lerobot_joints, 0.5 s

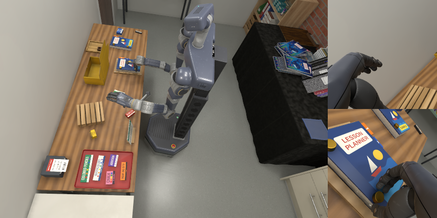R joints -20 9 12 88 -37 -87 73, 454 -254 54, -1 0 -100, 40 -92 -1, 29, tips 15 25 124, 24 69 126, 6 69 125, -10 41 62, -22 39 56. L joints 29 9 17 127 54 -85 -39, 439 299 329, 56 -14 -82, -79 20 -57, 96, tips 15 12 123, 21 -106 124, 4 -106 125, -13 -107 122, -28 -104 102. Torso joints 666. Base. Camera 182 912 1322, -4 -53 -85, -98 -16 14
{"right_j1.pos": -20.0, "right_j2.pos": 8.8, "right_j3.pos": 11.9, "right_j4.pos": 88.3, "right_j5.pos": -37.0, "right_j6.pos": -86.9, "right_j7.pos": 73.0, "right_grip.pos": 30, "right_thumb_x.pos": 15.4, "right_thumb_y.pos": 25.0, "right_thumb_z.pos": 124.4, "right_index_x.pos": 23.7, "right_index_y.pos": 68.7, "right_index_z.pos": 125.8, "right_middle_x.pos": 6.1, "right_middle_y.pos": 68.8, "right_middle_z.pos": 125.3, "right_ring_x.pos": -9.9, "right_ring_y.pos": 40.5, "right_ring_z.pos": 62.0, "right_little_x.pos": -21.7, "right_little_y.pos": 39.4, "right_little_z.pos": 56.4, "left_j1.pos": 29.0, "left_j2.pos": 8.5, "left_j3.pos": 16.7, "left_j4.pos": 127.2, "left_j5.pos": 54.1, "left_j6.pos": -84.6, "left_j7.pos": -38.7, "left_grip.pos": 100, "left_thumb_x.pos": 15.0, "left_thumb_y.pos": 12.0, "left_thumb_z.pos": 123.1, "left_index_x.pos": 21.1, "left_index_y.pos": -105.7, "left_index_z.pos": 124.2, "left_middle_x.pos": 4.0, "left_middle_y.pos": -106.2, "left_middle_z.pos": 125.3, "left_ring_x.pos": -12.5, "left_ring_y.pos": -106.9, "left_ring_z.pos": 121.5, "left_little_x.pos": -28.1, "left_little_y.pos": -104.4, "left_little_z.pos": 102.2, "t1.pos": 666.3, "forward.pos": 0.0, "left.pos": 0.0, "turn_left.pos": 0.0}

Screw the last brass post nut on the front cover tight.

{"right_j1.pos": -13.3, "right_j2.pos": -2.3, "right_j3.pos": 15.6, "right_j4.pos": 98.9, "right_j5.pos": -13.3, "right_j6.pos": -62.7, "right_j7.pos": 23.3, "right_grip.pos": 30, "right_thumb_x.pos": 15.5, "right_thumb_y.pos": 24.7, "right_thumb_z.pos": 124.4, "right_index_x.pos": 23.7, "right_index_y.pos": 68.8, "right_index_z.pos": 125.8, "right_middle_x.pos": 6.0, "right_middle_y.pos": 68.2, "right_middle_z.pos": 125.2, "right_ring_x.pos": -10.0, "right_ring_y.pos": 40.2, "right_ring_z.pos": 65.5, "right_little_x.pos": -20.9, "right_little_y.pos": 39.5, "right_little_z.pos": 59.3, "left_j1.pos": 28.9, "left_j2.pos": 8.6, "left_j3.pos": 16.7, "left_j4.pos": 127.1, "left_j5.pos": 54.0, "left_j6.pos": -84.5, "left_j7.pos": -38.7, "left_grip.pos": 100, "left_thumb_x.pos": 15.0, "left_thumb_y.pos": 11.9, "left_thumb_z.pos": 123.1, "left_index_x.pos": 21.1, "left_index_y.pos": -105.6, "left_index_z.pos": 124.2, "left_middle_x.pos": 4.0, "left_middle_y.pos": -106.2, "left_middle_z.pos": 125.3, "left_ring_x.pos": -12.6, "left_ring_y.pos": -106.9, "left_ring_z.pos": 121.5, "left_little_x.pos": -28.2, "left_little_y.pos": -104.3, "left_little_z.pos": 102.2, "t1.pos": 666.3, "forward.pos": 0.0, "left.pos": 0.1, "turn_left.pos": 0.0}
